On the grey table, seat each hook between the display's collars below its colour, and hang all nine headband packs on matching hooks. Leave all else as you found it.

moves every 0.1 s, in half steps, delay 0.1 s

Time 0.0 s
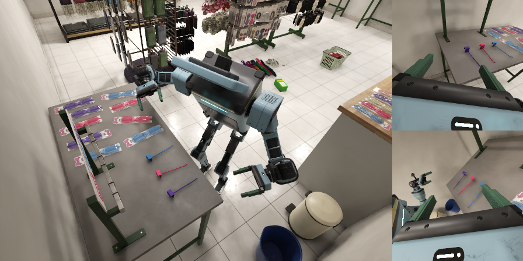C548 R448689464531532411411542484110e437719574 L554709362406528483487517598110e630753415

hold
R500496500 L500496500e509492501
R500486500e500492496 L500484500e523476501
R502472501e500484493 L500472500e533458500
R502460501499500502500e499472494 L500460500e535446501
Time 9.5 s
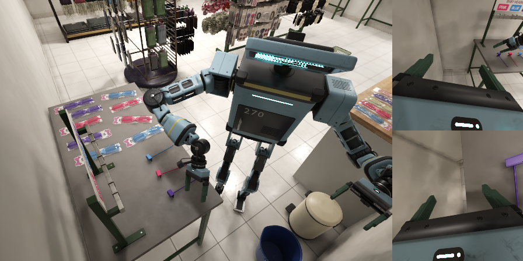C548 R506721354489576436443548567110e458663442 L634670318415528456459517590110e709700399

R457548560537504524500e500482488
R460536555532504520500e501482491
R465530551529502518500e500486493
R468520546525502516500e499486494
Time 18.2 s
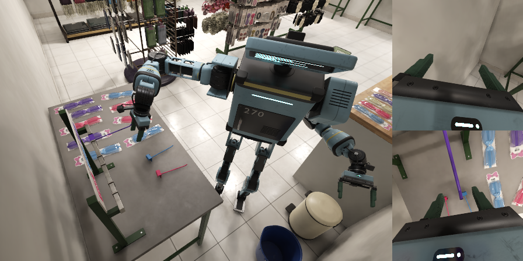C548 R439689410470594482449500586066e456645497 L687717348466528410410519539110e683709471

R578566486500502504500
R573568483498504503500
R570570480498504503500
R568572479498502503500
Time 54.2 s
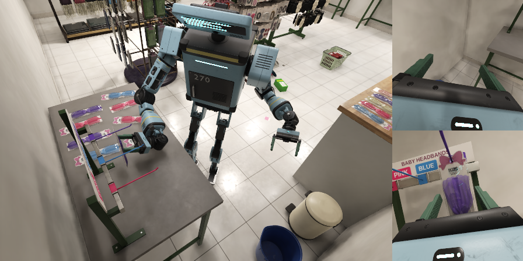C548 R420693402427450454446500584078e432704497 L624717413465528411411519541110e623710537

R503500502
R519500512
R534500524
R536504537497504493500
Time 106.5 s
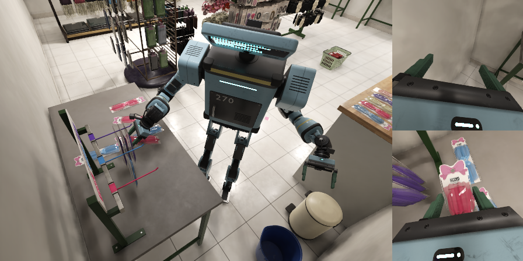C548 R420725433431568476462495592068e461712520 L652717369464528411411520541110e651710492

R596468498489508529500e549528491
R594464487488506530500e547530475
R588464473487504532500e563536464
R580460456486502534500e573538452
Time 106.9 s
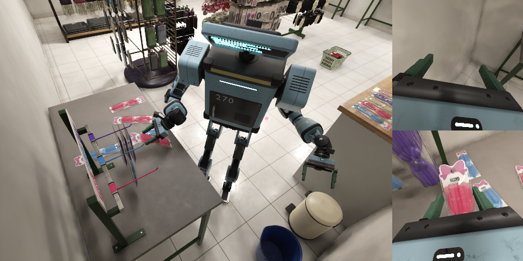C548 R441719432417549474468495595068e472718518 L652718369465528411411519541110e651710492

R571456441486498534500e556530443
R557456425486492534500
R545458415487490532500
R537460405485488531500
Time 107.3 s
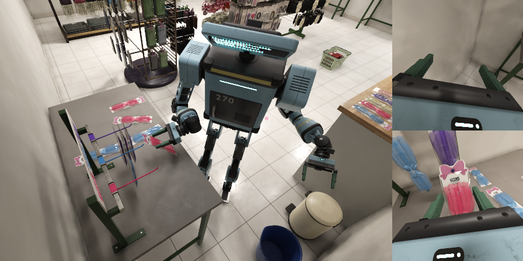C548 R456710418409525468466497594068e483724506 L652717369465528411411519541110e651709492

R533462400485486531500
R533462400484486528500
R536462402484488528500
R540462404483488530500
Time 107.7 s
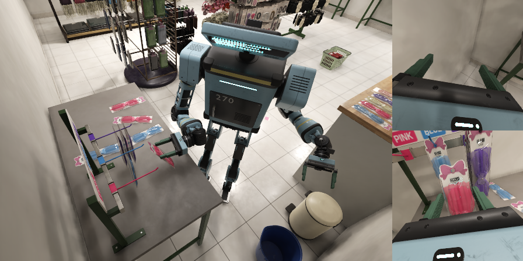C548 R463701396409500458458499591068e484725489 L652717369465528411411519541110e651709492

R544464409483486530500
R547464411481488530500e498484425
R549464415481488530500e501480425
R546466420483490527500e506476428
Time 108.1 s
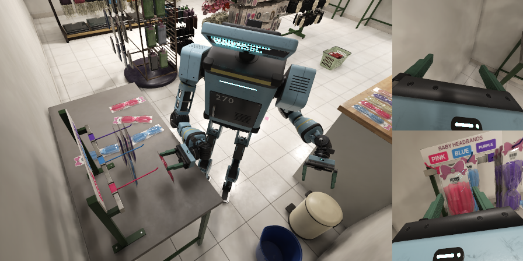C548 R473693377416473453451500587068e485723472 L652717369465528411411519541110e651710492

R541470429485490524500
R518480445489494517500
R497492465495496508500
R489498484
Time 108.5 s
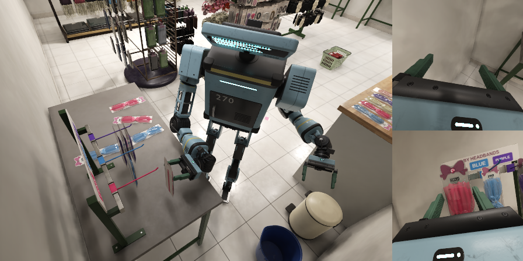C548 R479688363424456452446501584068e486718459 L652717369464528411411519541110e651709492

hold
hold
hold
R488494492501502498500
R479488484
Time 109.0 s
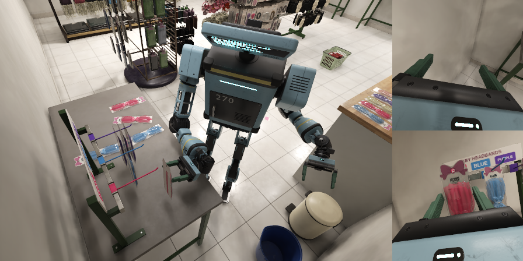C548 R478687362425456451445501584068e486717457 L652717369464528411411519541110e651709492

R476486482
R476490485
R480494487
R485500490
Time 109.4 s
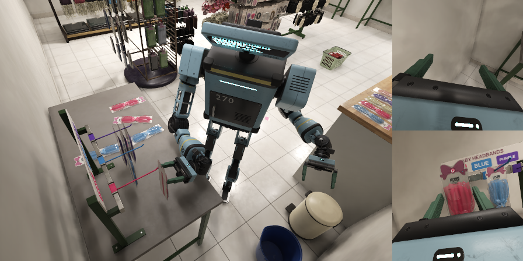C548 R474685358424456452446501584068e484716455 L652717369464528411411519541110e651709492

R488504492
R492504495
R493506493
R491508492
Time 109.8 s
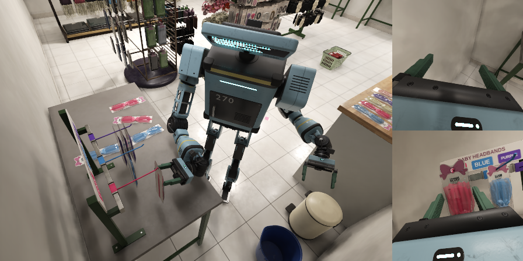C548 R471685357424456452446501584068e483715454 L652717369464528411411519541110e651709492

R489508491
R483510489
R468510480
R456510469
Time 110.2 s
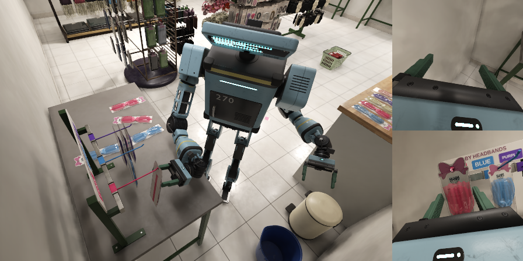C548 R468685355424456452446501584069e482714453 L652717369464528411411519541110e651709492

R452508467
R452510467504500498500
R461514472
R471506482
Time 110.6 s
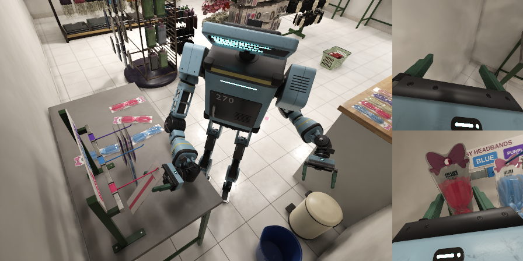C548 R460686349424456452446501584069e480711449 L652717369464528411411519541110e651709493

R487498491
hold
R500502500
hold
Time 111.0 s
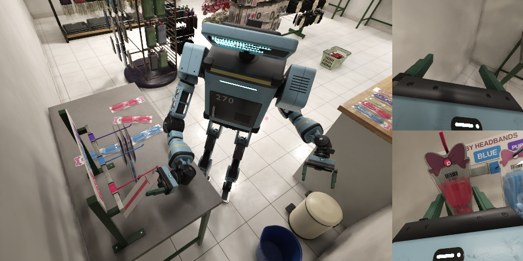C548 R456687347424457452446501584068e479710448 L652717369464528411411519541110e651709492

hold
hold
R505506503
R508514505
R517518511502500497500
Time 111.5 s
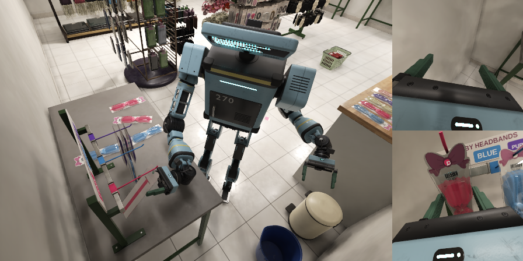C548 R456688347424457452446501584068e479710448 L652717369464528411411519541110e651709492

R524518518504502493500
R536516525508502488500
R544512531512502481500
R545502534515502476500
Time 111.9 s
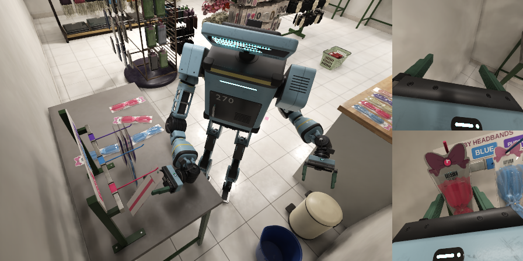C548 R461692350421462451447500585068e482713451 L652717369464528411411519541110e651709492

R543494532517504473500e532518516
R538488529517504470500
R532482525517504470500
R526480519517504473500
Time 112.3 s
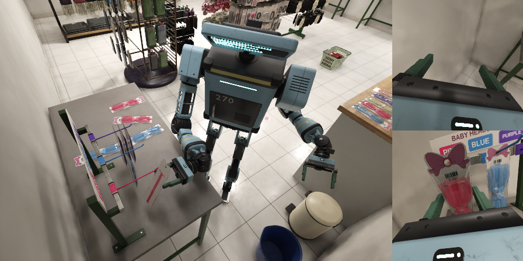C548 R470691357415485450449501586068e489717455 L652717369464528411411519541110e651710493

R521484516517504473500
R516486512518504471500
R512490510516504472500
R509494508513504475500
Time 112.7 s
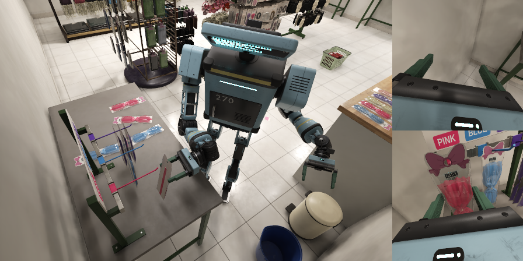C548 R475687361413510452451500587068e498717452 L652717369464528411411519541110e651710492

R506498506512502481500
R501500503506502490500
R500500500
hold
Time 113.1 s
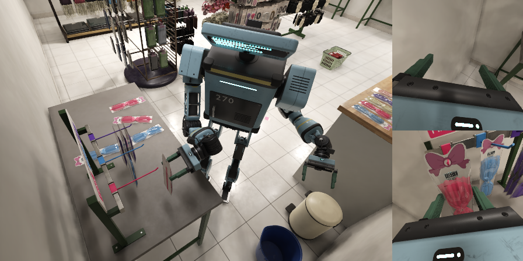C548 R476687362415526455453500588068e504715449 L652717369464528411411519541110e651710492

hold
R488506490500498500500
R476514478
R470516476
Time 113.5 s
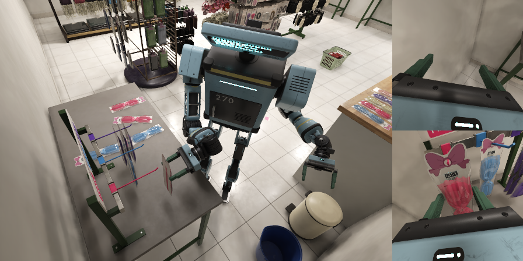C548 R476687361415526454453500588068e503714449 L652717369464528411411519541110e651710492

R474512481
R480506487
R487502491
R490502494
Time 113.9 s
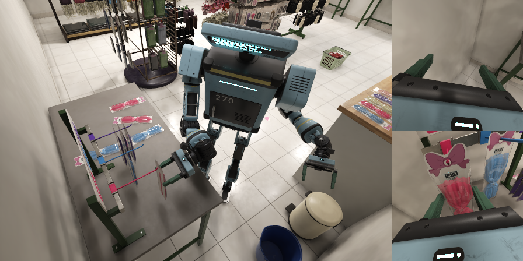C548 R470690357415526454453500588068e500714447 L652717369464528411411519541110e651710492

R491506492
R490508494
R490508494
R488504492
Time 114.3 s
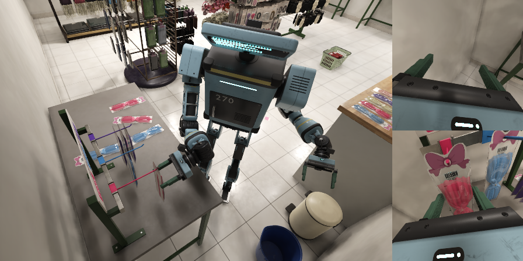C548 R468691356415526454452500588068e499713447 L652717369464528411411519541110e651710492

R485502490
R471502482
R459502471
R454502468
